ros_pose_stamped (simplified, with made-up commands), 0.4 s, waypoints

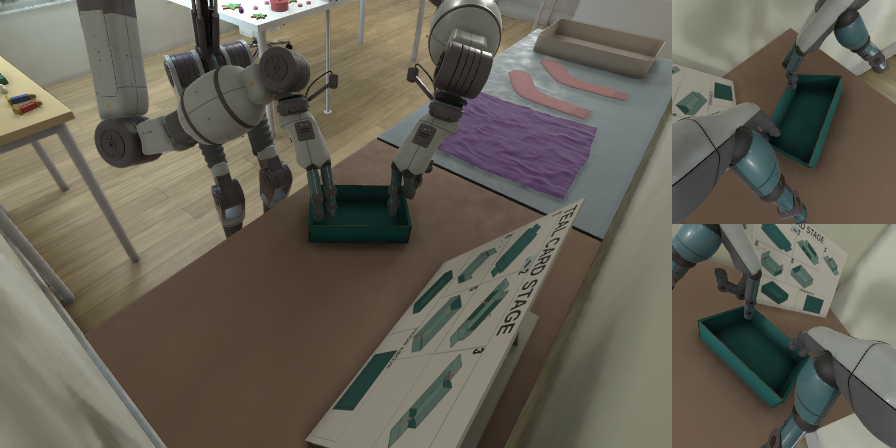R 585 -36 60, -1 7 -100, 94 -33 -3, 119, tips 22 -32 141, 30 148 141, 2 148 142. L 715 123 79, -7 21 -98, -28 93 22, 85, tips 21 14 152, 22 -130 153, 9 -54 93. Base. Camera 1135 -378 596, -57 41 -71, 57 82 2
right_pose: {position: {x: 0.5847, y: -0.0360, z: 0.0601}, orientation: {x: -0.815, y: -0.579, z: -0.016, w: 0.032}}
right_gripper: {position: 0.1190}
right_thumb: {thumb_x: 0.0216, thumb_y: -0.0324, thumb_z: 0.1410}
right_index: {index_x: 0.0301, index_y: 0.1477, index_z: 0.1412}
right_middle: {middle_x: 0.0019, middle_y: 0.1485, middle_z: 0.1424}
left_pose: {position: {x: 0.7149, y: 0.1230, z: 0.0792}, orientation: {x: 0.147, y: -0.983, z: -0.109, w: 0.021}}
left_gripper: {position: 0.0850}
left_thumb: {thumb_x: 0.0214, thumb_y: 0.0135, thumb_z: 0.1518}
left_index: {index_x: 0.0219, index_y: -0.1298, index_z: 0.1527}
left_middle: {middle_x: 0.0089, middle_y: -0.0540, middle_z: 0.0932}
base: {forward: 0.0000, left: 0.0000, turn_left: 0.000}

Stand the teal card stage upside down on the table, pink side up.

right_pose: {position: {x: 0.6077, y: -0.0293, z: 0.0794}, orientation: {x: -0.844, y: -0.533, z: -0.062, w: 0.024}}
right_thumb: {thumb_x: 0.0216, thumb_y: -0.0324, thumb_z: 0.1402}
right_index: {index_x: 0.0302, index_y: 0.1479, index_z: 0.1419}
right_middle: {middle_x: 0.0059, middle_y: 0.1485, middle_z: 0.1424}
left_pose: {position: {x: 0.7192, y: 0.1267, z: 0.1069}, orientation: {x: 0.237, y: -0.968, z: -0.037, w: 0.075}}
left_gripper: {position: 0.0853}
left_thumb: {thumb_x: 0.0214, thumb_y: 0.0139, thumb_z: 0.1525}
left_index: {index_x: 0.0223, index_y: -0.1292, index_z: 0.1524}
left_middle: {middle_x: 0.0091, middle_y: -0.0538, middle_z: 0.0936}
base: {forward: -0.0001, left: 0.0004, turn_left: 0.000}
